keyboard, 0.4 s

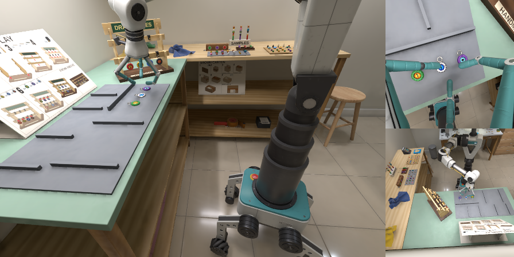R -234 279 729, -16 95 27, 79 -4 61, 46, tips 0 -29 167, 25 14 168, -25 15 168. Base. Camera 1143, -3 58 82, 100 5 0

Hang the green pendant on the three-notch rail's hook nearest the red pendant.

> a5 f6 s57 k8 q9 l7 x1
